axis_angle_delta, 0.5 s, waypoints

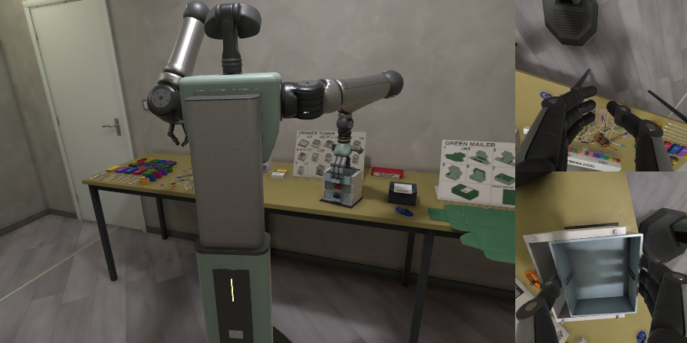R 490 -419 153, -1 1 -100, -86 52 2, 108, tips 0 -66 145, 23 60 146, 0 61 147, -23 61 146. L 399 331 334, 0 1 -100, -1 100 1, 15, tips 0 17 144, 23 -15 146, 0 -16 146, -23 -15 146. Base. Camera -966 -206 659, 94 13 -32, 12 -99 -4

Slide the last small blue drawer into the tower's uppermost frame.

right position: -0.1 0.0 -0.5; rotation: 0.42 -0.91 0.03 0.1; gripper: 11.2; thumb: 0.0 -0.2 0.0; index: 0.0 0.2 0.0; middle: 0.0 0.2 0.0; ring: 0.0 0.2 0.0
left position: 0.0 0.0 0.0; gripper: 1.6; thumb: 0.0 0.0 0.0; index: 0.0 0.0 0.0; middle: 0.0 0.0 0.0; ring: 0.0 -0.1 0.0
base: 0.0 0.0 0.0
